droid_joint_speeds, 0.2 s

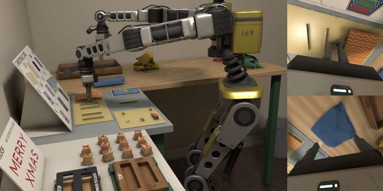R joints 92 15 -89 26 -90 92 -169, 628 -244 148, -1 0 -100, 0 -100 0, 110. L joints 82 7 -101 38 -86 76 -124, 595 115 14, 0 0 -100, 42 -91 0, 19. Torso joints 406. Base. Camera 100 1323 419, 19 -94 -30, -98 -19 -5

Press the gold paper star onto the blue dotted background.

[0.00, -0.01, 0.00, -0.01, 0.00, 0.00, -0.01, 0.00, 0.15, 0.07, 0.02, 0.29, 0.01, 0.11, 0.21, 0.88, 0.000, 0.000, 0.000, 0.00]
